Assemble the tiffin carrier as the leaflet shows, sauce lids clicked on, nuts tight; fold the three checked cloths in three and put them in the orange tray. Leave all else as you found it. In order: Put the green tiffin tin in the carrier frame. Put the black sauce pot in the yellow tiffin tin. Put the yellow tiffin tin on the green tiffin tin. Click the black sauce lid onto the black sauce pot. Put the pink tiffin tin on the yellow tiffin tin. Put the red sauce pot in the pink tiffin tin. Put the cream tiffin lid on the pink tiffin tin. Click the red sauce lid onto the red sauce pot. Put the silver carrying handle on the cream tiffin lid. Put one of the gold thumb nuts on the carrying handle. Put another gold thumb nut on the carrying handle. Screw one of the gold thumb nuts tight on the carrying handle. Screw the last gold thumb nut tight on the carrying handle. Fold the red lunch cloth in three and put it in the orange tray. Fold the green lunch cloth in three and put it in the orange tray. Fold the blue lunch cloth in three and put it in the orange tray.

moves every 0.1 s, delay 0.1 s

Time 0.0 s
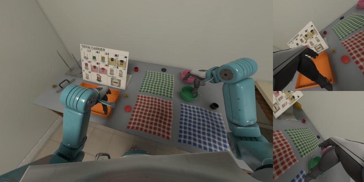C553 R572601329500600500494500600096t515488623i521606624m504606625e598600257 L460608309500600500506500400096t515512623i521394624m504394625e432613247 E496552

hold
E490499
E465498
E432496
E401494
E384493
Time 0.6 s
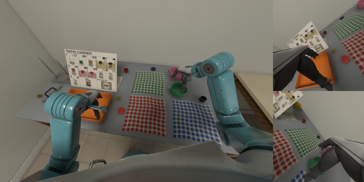C551 R561596342500600500481500598096t515488623i521606624m504606625e597595273 L452603307500600500519500402096t515512623i521394624m504394625e432609242 E486552

E385493
E404495
E437497
hold
hold
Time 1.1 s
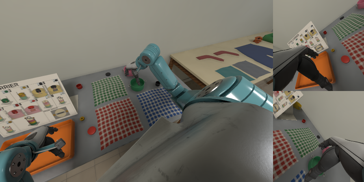C550 R495596362500600500433500574096t515488623i521606624m504606625e561596322 L420603275500600500567500426096t515512623i521394624m504394625e437609209 E456550

hold
hold
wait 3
E513499
E540498
E574497
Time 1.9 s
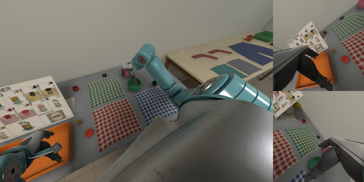C550 R490596361500600500430500571096t515488623i521606624m504606625e557596324 L419603272500600500570500429096t515512623i521394624m504394625e438609207 E457550

E604496
E624495
E628495
E617495
E591496
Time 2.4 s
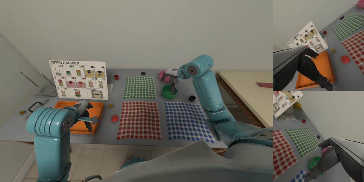C549 R548597348500600500469500595096t515488623i521606624m504606625e592596285 L444604300500600500531500405096t515512623i521394624m504394625e433609233 E486549

E556498
hold
hold
hold
hold
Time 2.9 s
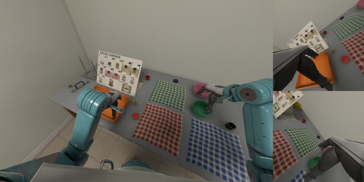C548 R587597321500600500508500600096t515488623i521606624m504606625e603596246 L473604317500600500492500400096t515512623i521394624m504394625e437610259 E505548

hold
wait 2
B501493495
B503482486
B506470476
B508459468
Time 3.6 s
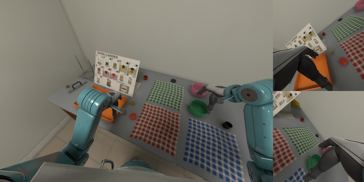C549 R595601315500600500509500600096t515488623i521606624m504606625e609601241 L481608312500600500491500400096t515512623i521394624m504394625e442614254 E505548

B509449461
B509443456
B510439453
B510438453
B510440454
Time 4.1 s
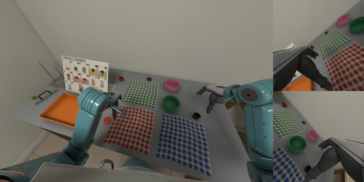C548 R591596317500600500510500599096t515488623i521606624m504606625e602596243 L477603315500600500490500400096t515512623i521394624m504394625e435609256 E505548

B509445457
B508452462
B506461469
B505472478
B503485487
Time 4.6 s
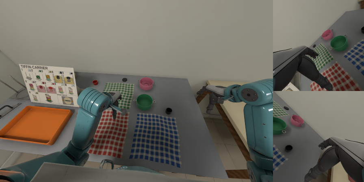C548 R592599317499600500510500599096t515488623i521606624m504606625e606598242 L478605315500600500490500401096t515512623i521394624m504394625e439611259 E505548

hold
hold
hold
hold
hold
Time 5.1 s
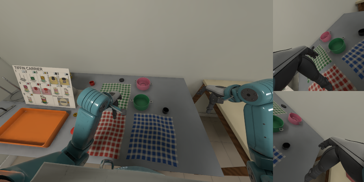C549 R590598322500600500508500600096t515488623i521606624m504606625e606598246 L476605317500600500492500400096t515512623i521394624m504394625e439611260 E505548

hold
hold
Li500499500
Lt500505498i500493497m500497498
Lt500513494i500486493m500489494
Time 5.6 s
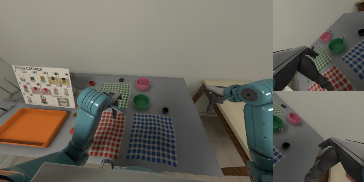C548 R591598317500600500509500600096t515488623i521606624m504606625e607597241 L477604313500600500491500400096t515512623i521394624m504394625e440610256 E505548

Lt500520488i500479486m500485490
Lt500519486i500481485m500480486
Lt498512490m500486489
Lt499506493i500494493m500491492
Lt500502497
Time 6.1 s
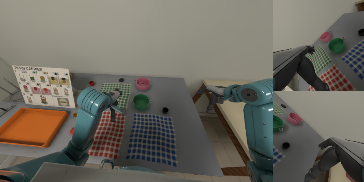C548 R591598317500600500509500600096t515488623i521606624m504606625e607597241 L477604313500600500491500400096t515535609i521372609m504372610e440610256 E505548

Lt501501498
L502500502m500499500
L506501506e495497508
L511503511e491494516
L516505518e491491523
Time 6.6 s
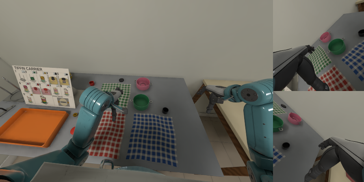C548 R591598317500600500509500600096t515488623i521606624m504606625e607597241 L479605315500600500491500400096t515536606i521370607m504369608e438609259 E505548

L522506523e494488528
L527507528e495483532
L530508530e497480535
L530508531500501499500e499477535
L530509532e502476533
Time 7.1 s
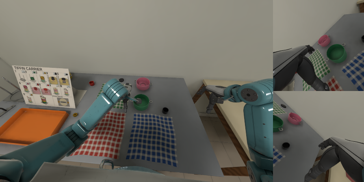C548 R591598317500600500509500600096t515488623i521606624m504606625e607597241 L493609330499600500491500400096t515536606i521370607m504369608e437600276 E505548

L529512531e505477529
L527516530e510481522
L525522529e515489513
L522525526
L518526522
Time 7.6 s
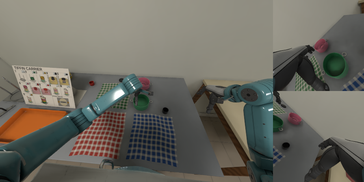C548 R591598317500600500509500600096t515488623i521606624m504606625e607597241 L506617344500600499491499400096t515536606i521370607m504369608e441592286 E505548

L514522518501501500500
L511517513
L508511508
L503506504
hold
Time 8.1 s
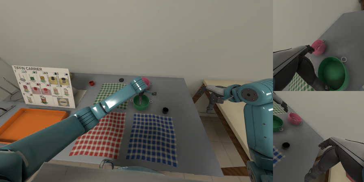C548 R591597317500600500509500600096t515488623i521606624m504606625e607597241 L511626351499600500490500400096t515536606i521370607m504369608e448590287 E505548

hold
hold
L501504499t500496504i500504504m500505504
L501510498t500496503i500503502m500503501
L502516497500499499500t500499502i500501502m500502502
L502520497500498499500t500498501i500502501m500501501
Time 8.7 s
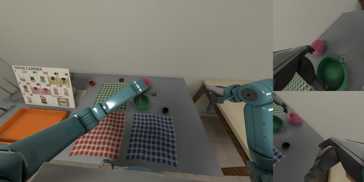C548 R591597317500600500509500600096t515488623i521606624m504606625e607597241 L512628351500600500490500401096t515534609i521373609m504372610e449591286 E505548

L501522497t500491505i500507504m500504502
L501522498t500499501i500501501m500501500
L500522499t500495504i500504503m500502501
L500522500t500504498i500498499m500499500
L500518500t500499501i500502501m500501501
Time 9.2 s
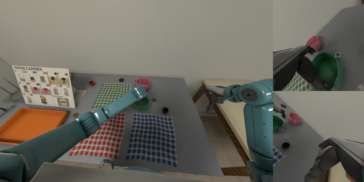C548 R591597317500600500509500600096t515488623i521606624m504606625e607597241 L512639350500600500492500400096t515529612i521376611m504375611e450594283 E505548

L500513500t500504498i500498499m500499500
L500507500i500498499
hold
hold
hold
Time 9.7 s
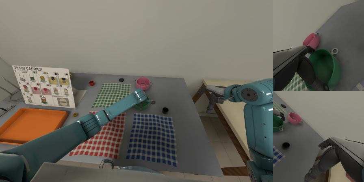C548 R591597317500600500509500600096t515488623i521606624m504606625e607597241 L512645350501600500492500400096t515533610i521375611m504374612e451595282 E505548

Lt500496502i500502502m500502502
Lt500494504i500504504m500505504
Li500505504
Lt500500501i500506504m500505504
Lt500501499i500506504m500505503
Lt500501499i500505504m500505504
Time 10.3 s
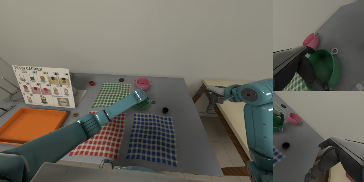C549 R589598322500600500508500600096t515488623i521606624m504606625e605598246 L511646355501600499492499400096t515532611i521381616m504380617e449596286 E505548

Li500505503m500505503
Li500500499m500504503
Lm500505503
Li500499499m500504503
Li500499500m500505503
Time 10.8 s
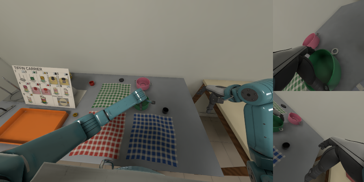C548 R591597317500600500509500600096t515488623i521606624m504606625e607597241 L513645350501600500492500400096t515533610i521383616m504387621e451595282 E505548

Lt500495503i500502501m500502500
Lt500486508i500509503m500506500
Lt501477511i499516505m500510500
Lt501477510i499516505m500512502
Lt500477509i499517506m500516503
Lt499477508i499517506m501517503
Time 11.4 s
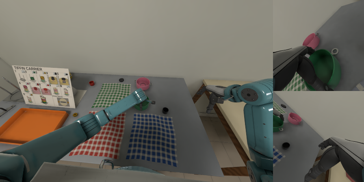C548 R591597317500600500509500600096t515488623i521606624m504606625e607597241 L513645350501600500492500400096t516524616i521387618m504388622e451595282 E505548

Lt499479507m501516503
hold
hold
L499499499
L499494499t498482505i500517505m501517502
L499486500
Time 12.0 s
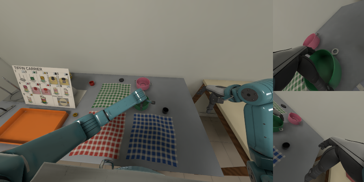C548 R591598317500600500509500600096t515488623i521606624m504606625e607597241 L512644350500600500492500400096t516522618i521388619m504389623e450595282 E505548

L499480500500500501500e497494507
L497478498t497484505i499518505
L495479497
L492482495
L490483494
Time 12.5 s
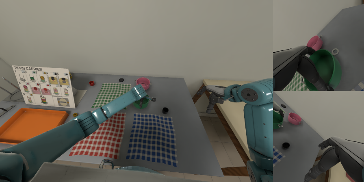C548 R591597317500600500509500600096t515488623i521606624m504606625e607597241 L511636349500600500492500400096t516522618i522388619m504389623e448594284 E505548

L491487494t497485505m501518503
L494490496
L497495498
Lt497486504m500519502
hold
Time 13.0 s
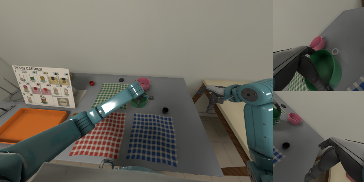C548 R591598317500600500509500600096t515488623i521606624m504606625e607597241 L507630347500600500492500400096t516523617i522388619m505389624e444594283 E505548

hold
R496503502t500505501i500495501m500494500 L496495498
R491507504t500511501i500489501m500489500 L491489496t497487504i498519505m501519502
R485511507t500511501i500488501m500488500 L485482493
R480515509t500512500i500488500m500488500 L481477491
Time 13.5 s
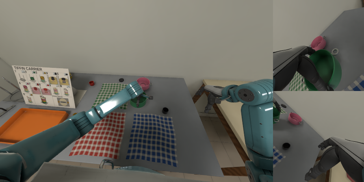C548 R589599317500600500509500600092t515493624i521600625m504601625e606597241 L505628346500600500492500400096t516522618i522388619m504389624e442594283 E505548

R475518511t500503500i500501500m500499500 L478472489
R473520512t500509501i500495501m500497500 L474469488e477495502
R472522513t500503500i500498500m500498500 L471468487499500500500e475493502
R472523513t500504500i500497500m500495500 L469469487
R473524512t500502499i500499499m500495500 L467471488m501520502
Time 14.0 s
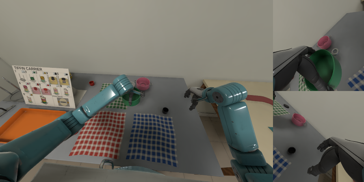C548 R577609323500600500509500600069t515506625i521590626m504591625e598601244 L493613340500600500492500400096t516522618i521388619m504389624e431593283 E505548

R474525512i500498500m500496500 L465473489
R476527512t500501500i500497500 L464475489
R477527512t500510500i500495500m500496500 L464477489
R480526510t500500501i500499500m500499500 L467479490
R483522508t500498500 L471482492i499520505m501521502
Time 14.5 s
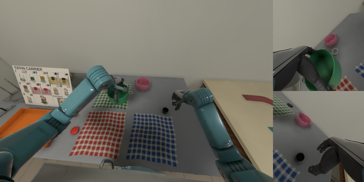C548 R563622330500600500509500600061t515509624i521586626m504586625e589605246 L475599334500600500492500400096t516522618i521388619m504389624e417590282 E505548

R487517506i500501500 L478486494
R491512505m500501500 L485490495
R495506503 L493494497
hold
R500500500
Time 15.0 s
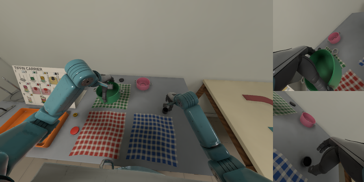C548 R557630333500600500509500600063t515507624i521586626m504586625e584607246 L465593331500600499492499400096t516522617i522389619m504390624e410587280 E505548

L500500501
hold
R500503500
R500509500
R499516500
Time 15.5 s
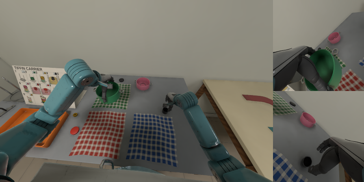C548 R557632333500600500509500600063t515507624i521586626m504586625e584607246 L465593331500600499492499400096t516522617i522389619m504390624e410587280 E505548

R498522501
R498526501
R499528501 Li499521506
R500525500
R500519500
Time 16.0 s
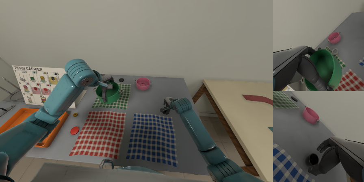C548 R556644334500600500509500600063t515507624i521586626m504586625e582608243 L465593331500600499492499400096t516522617i522389619m505390624e410587280 E505548

R500512500
hold
R500501500
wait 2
Rt500505500i500496500m500495500
hold
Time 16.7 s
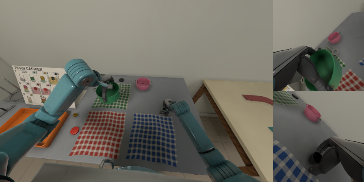C548 R556648334500600500509500600063t515507624i521586626m504586625e582609242 L465593331500600499492499400096t516522617i522388619m505390624e410587280 E505548

Rt500505500i500496500m500495500 Lt498486504
Rt500504500i500495500m500495500
Rt500504500m500495500
Rt500504500i500495500m500495500
Rt500504500i500495500m500495500
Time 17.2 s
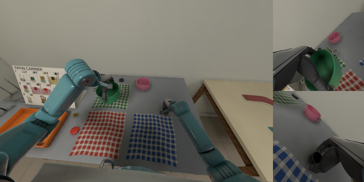C548 R556648334500600500509500600048t515514624i521579626m504577625e582609242 L465593331500600499492499400096t516522617i522388619m505390624e410587280 E505548

Rt500504500i500494500m500495500
Rt500504500i500494500m500495500
Rt500504500i500494500m500495500
Rt500499500i500499500m500498500
Rt500506499i500496499m500499499
Rt501513498i500493498m500498499
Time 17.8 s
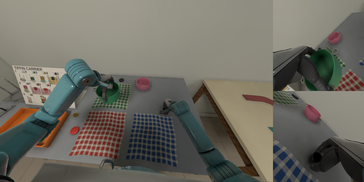C548 R556648334500600500509500600040t515517625i521572626m504571626e582609242 L465593331500600499492499400096t516522617i522388619m505390624e410587280 E505548

Rt501518496i500490497m500496498
Rt501516497
Rt501516497i499489498m500494499
Ri499488498m500494499
hold
